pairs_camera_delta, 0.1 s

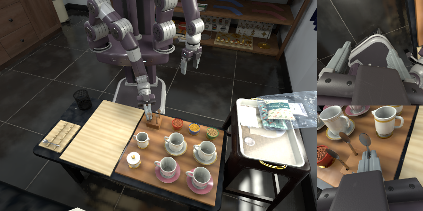R -50 65 980, 18 94 -29, -98 15 -12, 5. L 165 -198 1006, 1 69 73, -80 44 -41, 78. Base. Camera 822, -1 -69 -73

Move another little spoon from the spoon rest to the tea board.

R: position x=+0 y=+0 z=+1 rotation rx=+0.1 ry=+0.0 rz=+0.0 grip=+10 | L: position x=+0 y=+0 z=+0 rotation rx=+0.1 ry=+0.0 rz=+0.0 | base forward=+0 left=+0 turn_left=+0.0
